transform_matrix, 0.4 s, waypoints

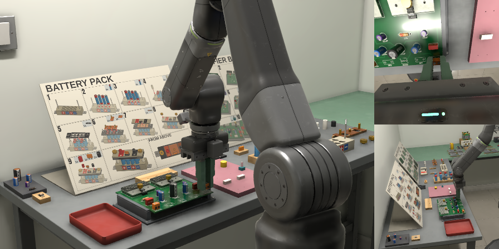R 417 -222 39, 0 0 -100, -20 -98 0, 14. Base. Camera -312 769 529, 60 -76 -27, -79 -62 -1
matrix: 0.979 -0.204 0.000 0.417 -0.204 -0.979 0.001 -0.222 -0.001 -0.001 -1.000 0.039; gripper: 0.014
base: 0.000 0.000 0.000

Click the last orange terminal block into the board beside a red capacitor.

matrix: 0.979 -0.204 0.000 0.417 -0.204 -0.979 0.001 -0.222 0.000 -0.001 -1.000 0.038; gripper: 0.007
